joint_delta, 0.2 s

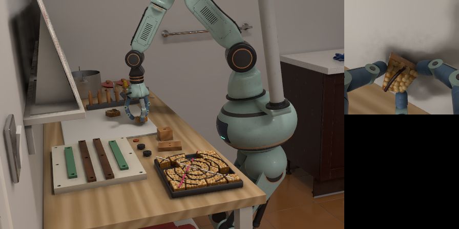R joints 12 25 119 3 29 63, 398 -92 892, 0 -1 -100, 22 -98 0, 45, tips 0 -30 146, 27 15 147, -26 15 147. Torso joints 284. Base. Camera 566 1704 1418, -16 -95 -28, -98 19 -6

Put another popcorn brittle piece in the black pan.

R496473506507521489485t500504499i495497499m505498499 B500500500
